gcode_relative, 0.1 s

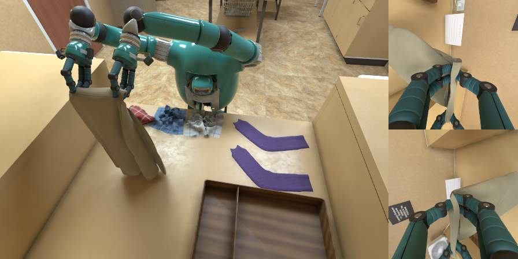R 603 -308 490, 81 8 -58, -58 -2 -82, 0, tips 0 -8 143, 12 7 145, -12 8 145. L 603 -160 493, 82 -6 -57, 57 1 82, 0, tips 0 9 144, 12 -9 146, -12 -8 146. Base. Camera 1009 183 878, -62 -17 -77, -21 98 -5

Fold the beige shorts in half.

T1 G91 G1 X9.7 Y4.1 Z4.2 A0.1 B-2.0 C0.2 S0.2
T2 G91 G1 X8.6 Y4.5 Z2.8 A0.1 B-1.7 C0.0 S0.0
